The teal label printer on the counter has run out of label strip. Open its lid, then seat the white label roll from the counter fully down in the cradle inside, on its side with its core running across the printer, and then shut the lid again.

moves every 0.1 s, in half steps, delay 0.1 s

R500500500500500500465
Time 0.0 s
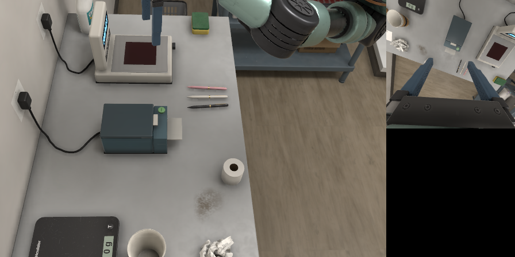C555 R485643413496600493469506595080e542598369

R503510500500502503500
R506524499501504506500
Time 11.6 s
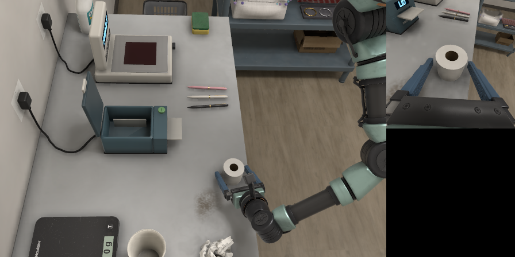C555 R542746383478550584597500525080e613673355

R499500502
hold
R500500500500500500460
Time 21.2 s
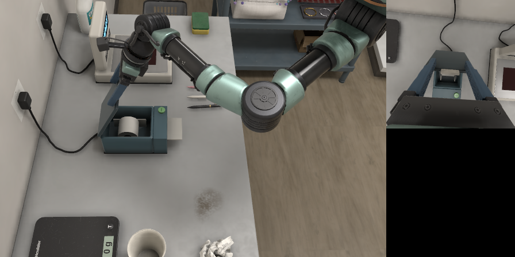C555 R461699412455589498497500600066e544645361

R554544502
R550550501500500497500e530536488
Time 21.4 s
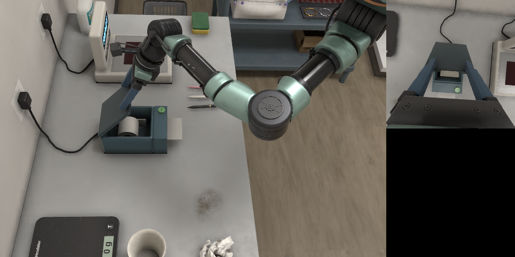C555 R467704413456590498497500600066e547648359

R543554500
R534554501500500497500
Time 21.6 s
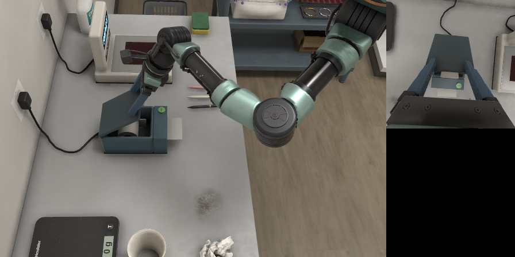C555 R472710413456590498497500600066e550652358

R527552501
R520548500
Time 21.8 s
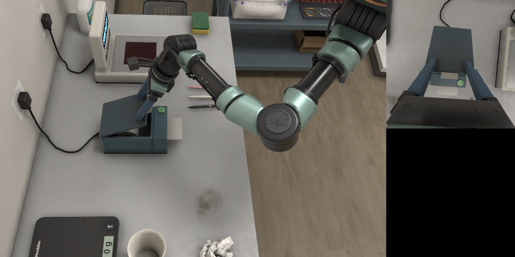C555 R474714413457590498496500600066e551654358

R514542501501500498500
R508536499
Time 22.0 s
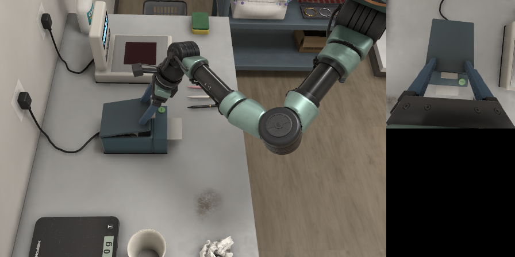C555 R477720413457590498496500600066e554657358

R504530501
R503522500
